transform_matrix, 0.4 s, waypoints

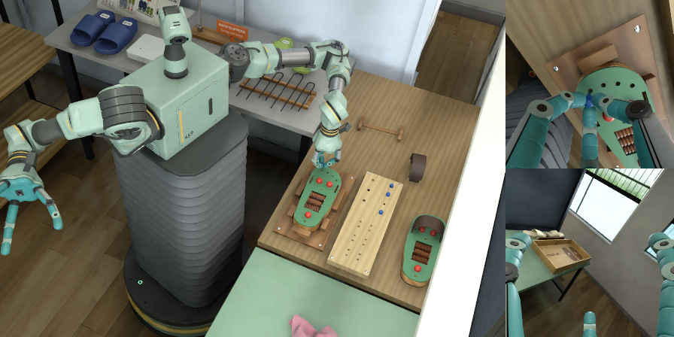R 206 -621 1342, 77 -63 -7, -64 -77 -1, 142, tips 0 -82 147, 71 41 147, -71 41 147. L 374 306 905, 0 0 -100, 94 33 0, 8, tips 0 12 147, 12 -7 147, -9 -5 147. Base. Camera 964 -829 2268, -41 52 -75, 76 65 4
right matrix: 0.051 -0.636 0.770 0.206 -0.050 -0.772 -0.634 -0.621 0.997 -0.006 -0.071 1.342; gripper: 0.142; thumb: 0.000 -0.082 0.147; index: 0.071 0.041 0.147; middle: -0.071 0.041 0.147
left matrix: -0.332 0.943 -0.003 0.374 0.943 0.332 -0.001 0.306 0.001 -0.003 -1.000 0.905; gripper: 0.008; thumb: 0.000 0.012 0.147; index: 0.012 -0.007 0.147; middle: -0.009 -0.005 0.147
base: 0.000 0.000 0.000

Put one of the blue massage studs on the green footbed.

right matrix: 0.050 -0.636 0.770 0.206 -0.050 -0.771 -0.634 -0.621 0.997 -0.006 -0.070 1.342
left matrix: -0.332 0.943 -0.003 0.376 0.943 0.332 -0.001 0.305 0.000 -0.003 -1.000 0.889; gripper: 0.000; thumb: 0.000 0.006 0.145; index: 0.005 -0.001 0.143; middle: -0.004 -0.002 0.144
